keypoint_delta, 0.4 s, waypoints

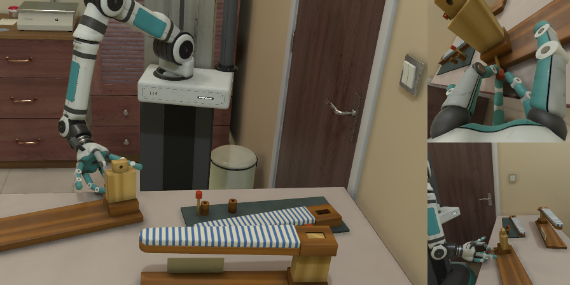R -259 785 1298, 56 35 -75, -19 94 29, 16, tips 0 -12 147, 89 -29 145, 11 15 148, -10 14 148, -100 -32 140. Base. Camera 1629, 3 44 90, 100 -6 0

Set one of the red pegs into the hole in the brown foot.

R500500500503492497498511503t500493500i503499499m504505500r496505500l498499499 B500500500
